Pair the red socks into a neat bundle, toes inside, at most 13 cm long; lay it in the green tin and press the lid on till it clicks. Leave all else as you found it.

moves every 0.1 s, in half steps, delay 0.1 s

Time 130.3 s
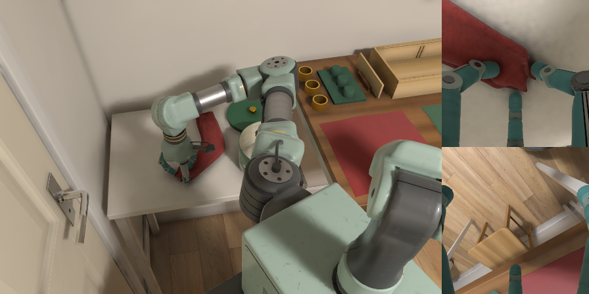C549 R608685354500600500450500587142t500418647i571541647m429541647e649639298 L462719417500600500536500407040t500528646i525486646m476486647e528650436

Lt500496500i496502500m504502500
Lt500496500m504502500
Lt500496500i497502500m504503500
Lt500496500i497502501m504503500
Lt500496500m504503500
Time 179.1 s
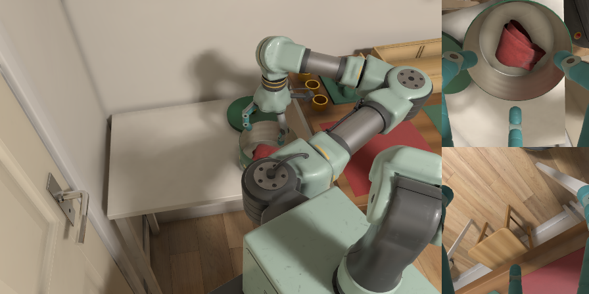C549 R608685354500600500450500587142t500418647i571541647m429541647e649640299 L525687431500600500543500410096t500556646i548472647m452472646e588634401

L488500556t500489500i490506500m511506500
L484502582t500489500i490506500m510506500
L479506609t500489500i490506500m510506500
L476512621t500488500i489506500m510506500
L476522624t500498500i498501500m501501500
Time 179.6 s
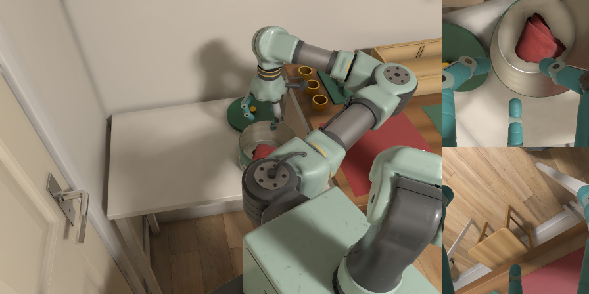C549 R608685354500600500450500587142t500418647i571541647m429541647e649640299 L522688447500600499543499410056t500535647i532482647m469482647e580637410

L476532621t500496499i494504498m506504499e434546558
L479542614t500497500i497502500m503502500e434554552
L479548609i496503500m504502500e430554551
L481552597t500496501i497501501m503501501
L483550588t500497499i496502499m504502499
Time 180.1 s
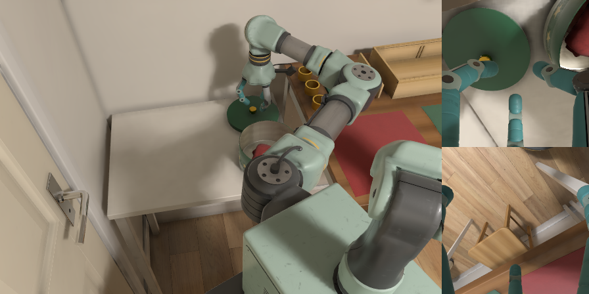C549 R608685354500600500450500587142t500418647i571541647m429541647e649640298 L518696469500600499543499410045t500531647i526485647m474485647e567646421

L485538568t500499500i499500500m501501500
L489526547
L493512526
hold
hold
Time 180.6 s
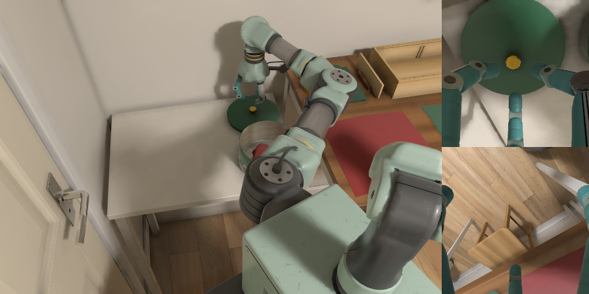C549 R608685354500600500450500587142t500418647i571541647m429541647e649640298 L516702479500600499543499410042t500530647i525485647m475486646e559652425

hold
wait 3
L500500497
L500506497
L500518497
L499528498
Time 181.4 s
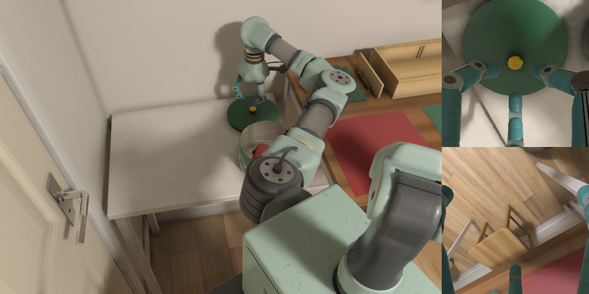C549 R608685354500600500450500587142t500418647i571541647m429541647e649640298 L516703479500600500543500410042t500530647i525485647m475486646e559652425

L499540498
L499548498
L499548496
L499544496t500496500i497502500m503502500
L499534496t500495500i496503500m504502500
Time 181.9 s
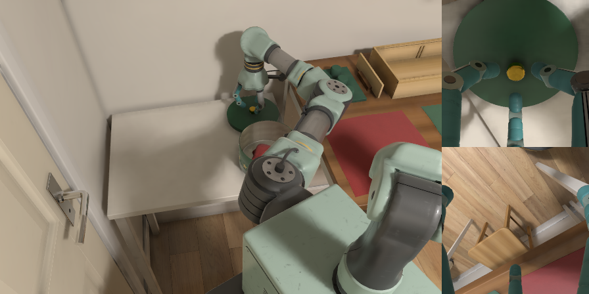C549 R608685354500600500450500587142t500418647i571541647m429541647e649640298 L516712479500600500543500410041t500529647i525486647m475486646e558660424

L500522497t500495500i496503500m504502500
L500512497t500495500i496503500m504502500
Lt500495500i496502500m504502500
Lt500495500i495502500m504502500
Lt500495500i495502500m504502500
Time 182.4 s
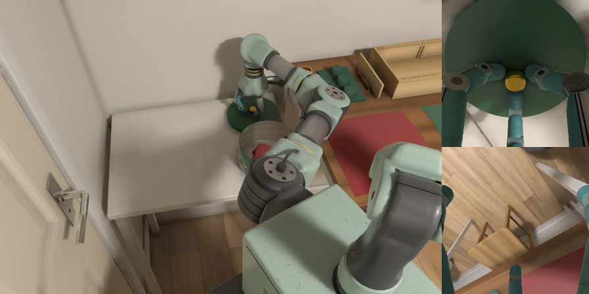C549 R608685354500600500450500587142t500418647i571541647m429541647e649640298 L516716479500600500543500410027t500521647i519489647m481489646e558663423

Lt500495500i495503500m504502500
Lt500497500i495503500m504503500
Lt500501500i500501500m504503500
Lt500493497i491506495m508505496
Lt500480490i476514484m523513485
Lt500474485i470517478m528515479
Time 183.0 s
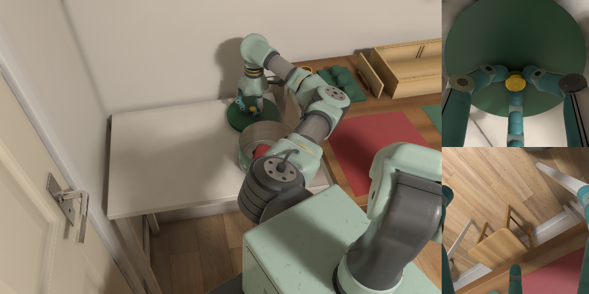C549 R608685354500600500450500587142t500418647i571541647m429541647e649640298 L516716479500600500543500410018t500517647i515491647m486492646e558663423

Lt500476486m527515480
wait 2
L499486498
L499476498
L499454498
L499432496
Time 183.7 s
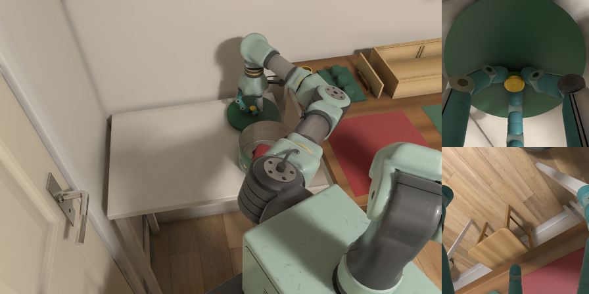C549 R608685354500600500450500587142t500418647i571541647m429541647e649640298 L516714480500600500543500410017t500516646i515491646m486492646e558662424

L501412492
L502400486
L503398475t500477486i470519476m528515479
L504404466t500474484i467521472m531517475
L504420463t500471481i464522468m534519471
